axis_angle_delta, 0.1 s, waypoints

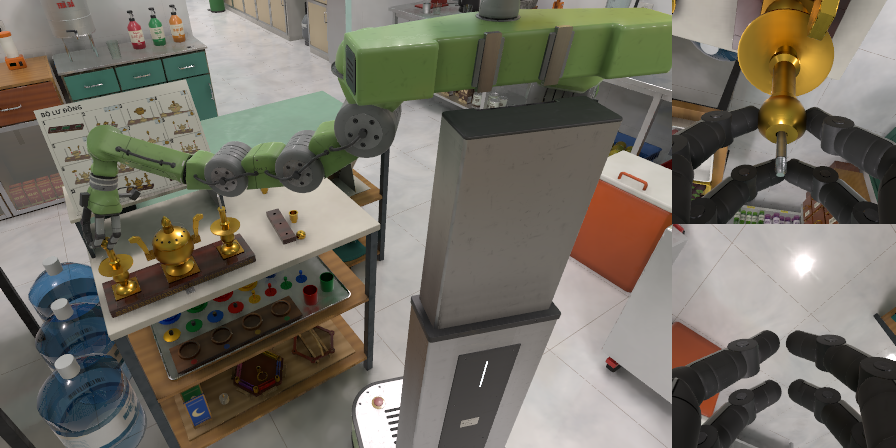R 388 -464 206, 22 -10 -97, 42 91 0, 3, tips 19 -10 146, 18 10 146, -18 10 147, -18 -10 147. L 281 832 204, -21 32 -92, -82 -58 -1, 24, tips 18 18 147, 18 -22 147, -18 -5 142, -18 7 143. Base. Camera -675 404 901, 78 -14 -61, -20 -98 -3

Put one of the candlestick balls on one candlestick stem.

right position: 0.0 -0.1 0.0; rotation: 1.00 -0.07 -0.02 0.1; gripper: 0.4; thumb: 0.0 0.0 0.0; index: 0.0 0.0 0.0; middle: 0.0 0.0 0.0; ring: 0.0 0.0 0.0
left position: 0.0 -0.1 0.0; rotation: 0.14 0.99 -0.05 0.6; gripper: 2.2; thumb: 0.0 0.1 0.0; index: 0.0 -0.1 0.0; middle: 0.0 -0.1 0.0; ring: 0.0 0.1 0.0
base: 0.0 0.0 0.0
